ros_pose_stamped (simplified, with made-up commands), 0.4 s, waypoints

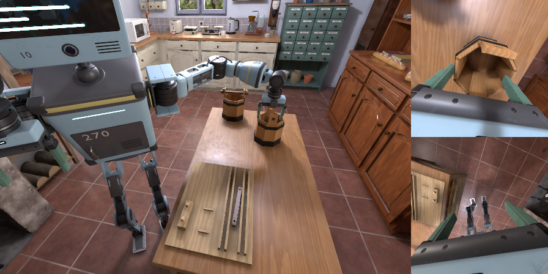R 417 -112 1184, 0 0 -100, 0 -100 0, 110. L 102 783 955, -1 -1 -100, 49 87 -1, 108. Base. Camera 836 159 1510, -75 26 -61, 34 94 -2
right_pose: {position: {x: 0.4173, y: -0.1125, z: 1.1839}, orientation: {x: -1.000, y: 0.001, z: 0.000, w: 0.000}}
right_gripper: {position: 0.1100}
left_pose: {position: {x: 0.1020, y: 0.7832, z: 0.9546}, orientation: {x: -0.256, y: -0.967, z: 0.004, w: 0.002}}
left_gripper: {position: 0.1084}
base: {forward: 0.0000, left: 0.0000, turn_left: 0.000}

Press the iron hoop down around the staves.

right_pose: {position: {x: 0.4171, y: -0.1131, z: 1.1841}, orientation: {x: -1.000, y: 0.001, z: 0.000, w: 0.001}}
left_pose: {position: {x: 0.1090, y: 0.8018, z: 0.9661}, orientation: {x: -0.255, y: -0.967, z: 0.000, w: 0.001}}
left_gripper: {position: 0.1083}
